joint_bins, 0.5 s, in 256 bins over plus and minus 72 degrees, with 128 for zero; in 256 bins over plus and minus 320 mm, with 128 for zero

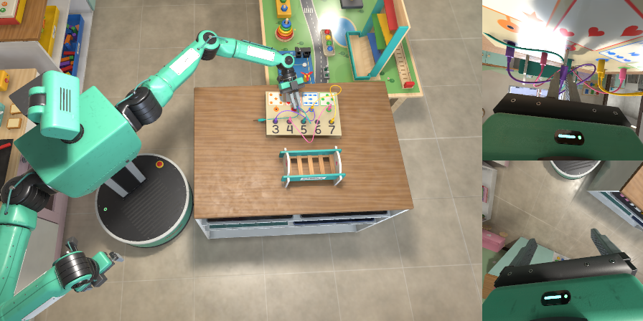R joints 98 46 -64 116 -70 115 -104, 458 -203 386, 0 0 -100, 0 100 0, 110. L joints 118 107 -134 60 156 -62 -96, 388 825 98, 79 -35 -51, 40 92 0, 13. Torso joints 605. Base. Camera 770 72 1491, -24 25 -94, 69 72 1

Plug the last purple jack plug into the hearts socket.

128 128 128 128 128 128 128 255 137 131 124 127 121 126 130 21 128 128 128 128
